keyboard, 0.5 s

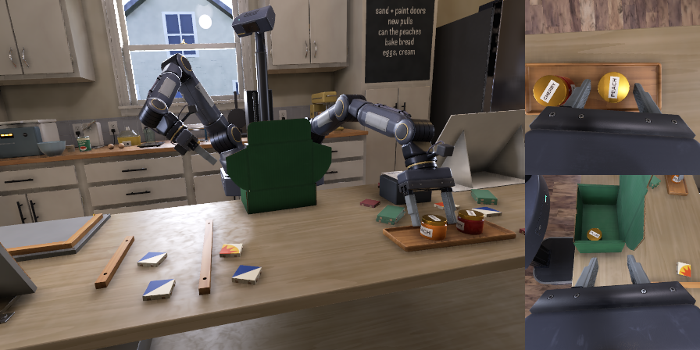R -169 145 878, 71 70 6, 21 -14 -97, 50. L 387 277 623, 2 88 -47, -100 0 -3, 74. Base. Camera 1142, -1 22 97, 100 6 0

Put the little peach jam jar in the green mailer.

L> f7 s4 x40
